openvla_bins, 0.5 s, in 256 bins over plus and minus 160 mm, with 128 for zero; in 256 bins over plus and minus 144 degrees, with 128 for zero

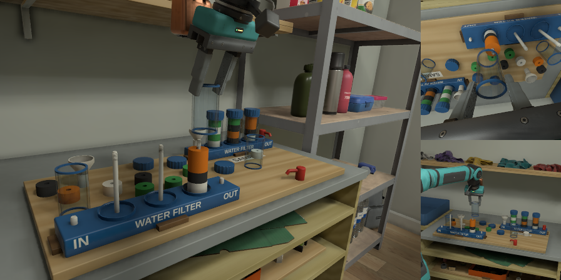R -4 -92 481, -31 82 49, -70 15 -69, 47. Camera 267, 5 -97 -25

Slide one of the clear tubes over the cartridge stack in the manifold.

127 128 127 128 128 128 100
